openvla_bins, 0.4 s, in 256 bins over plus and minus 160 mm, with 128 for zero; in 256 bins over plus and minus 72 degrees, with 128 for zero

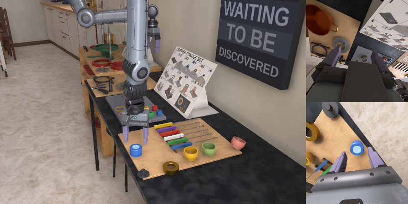R -65 143 1045, -1 91 41, -99 -6 12, 64. L -5 -315 1604, -1 91 41, 56 34 -75, 94. Base. Camera 633, 1 -91 -41

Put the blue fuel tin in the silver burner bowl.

128 135 130 128 128 128 174 128 128 128 128 128 128 255 128 128 128
